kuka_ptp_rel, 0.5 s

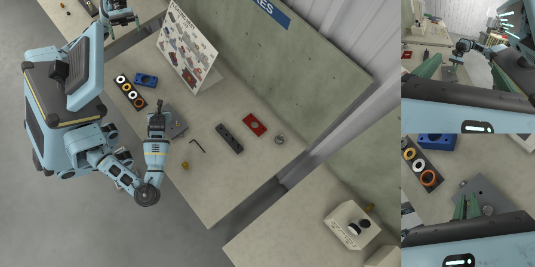R joints 99 75 -61 133 -83 59 -10, 430 -204 69, 26 59 -76, 91 -41 -1, 8. L joints 100 27 -23 95 -50 79 -30, 465 88 355, -28 -96 -7, -96 28 3, 110. Torso joints 338. Base. Camera 314 -874 1390, 16 33 -93, 85 -53 -4

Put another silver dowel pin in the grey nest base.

R: PTP_REL {A1 -2.09, A2 0.30, A3 -0.97, A4 0.05, A5 -1.85, A6 -1.89, A7 -0.80}
R: GRIP(0.0)
L: PTP_REL {A1 0.04, A2 -0.06, A3 -0.05, A4 -0.08, A5 -0.04, A6 0.01, A7 -0.02}
